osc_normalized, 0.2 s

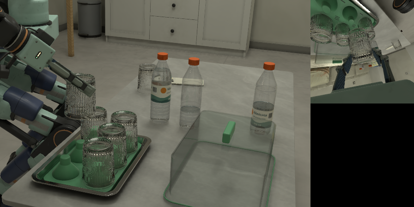R 256 -466 656, 66 38 -65, -50 87 1, 71. Base. Camera 384 -1471 1005, 6 93 -37, 100 -5 4

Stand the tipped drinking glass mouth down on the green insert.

[-0.023, -0.081, -0.018, 0.036, -0.058, -0.059, 0.09, 0.000, 0.000, 0.000]
